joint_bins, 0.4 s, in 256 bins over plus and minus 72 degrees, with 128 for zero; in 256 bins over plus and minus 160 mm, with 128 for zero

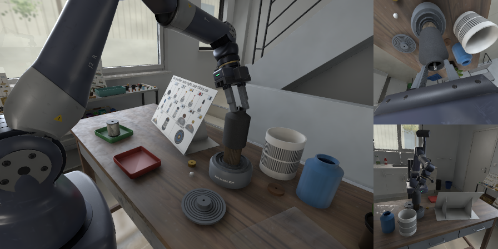R joints -5 41 62 -28 84 -75, 584 -55 261, -5 -47 -88, 100 -10 0, 43. Torso joints 570. Base. Camera 104 -372 438, 59 70 -40, 77 -64 3

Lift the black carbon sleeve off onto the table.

128 124 113 128 145 119 85 128 128 128 128
